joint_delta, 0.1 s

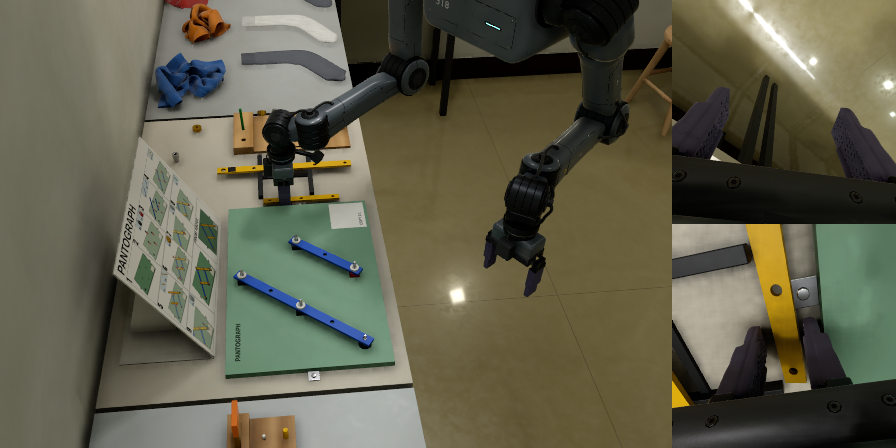R joints -6 -5 3 93 49 -85 -18, 361 -296 15, 0 0 -100, 58 82 0, 36. L joints -31 -3 9 130 14 -99 -23, 242 309 128, 0 0 -100, 0 100 0, 94. Torso joints 537. Base. Camera 1185 871 1220, -48 -56 -67, -76 65 0

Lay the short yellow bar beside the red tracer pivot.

R501496504496497507499500 L500500500500500500499500 B500500500
